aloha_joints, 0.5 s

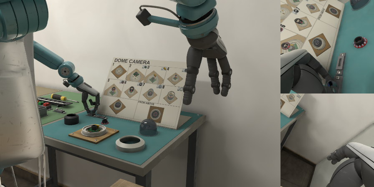R joints 20 142 -50 130 -37 10 157, 313 -473 274, 0 0 -100, 100 0 0, 96, tips 15 -12 123, 21 106 124, 4 106 125. L joints 83 49 -116 83 78 -19 12, 539 268 28, 0 0 -100, -85 53 0, 4, tips 15 -32 124, 16 -59 125, 7 -44 73. Torso joints 393. Base. Camera -136 -744 392, 68 69 -23, 71 -70 1
[1.456, 0.853, -2.018, 1.447, 1.360, -0.334, 0.210, 0.04, 0.015, -0.032, 0.124, 0.016, -0.059, 0.125, 0.007, -0.044, 0.073, 0.349, 2.472, -0.870, 2.262, -0.639, 0.170, 2.735, 1.00, 0.015, -0.012, 0.123, 0.021, 0.106, 0.124, 0.004, 0.106, 0.125, 0.393, 0.000, 0.000, 0.000]

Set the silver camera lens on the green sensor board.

[1.498, 0.904, -1.962, 1.600, 1.098, -0.480, 0.547, 0.00, 0.017, -0.045, 0.121, 0.018, -0.047, 0.122, 0.007, -0.044, 0.067, 0.350, 2.472, -0.871, 2.263, -0.639, 0.170, 2.735, 1.00, 0.015, -0.012, 0.123, 0.021, 0.106, 0.124, 0.004, 0.106, 0.125, 0.394, 0.000, 0.000, 0.000]
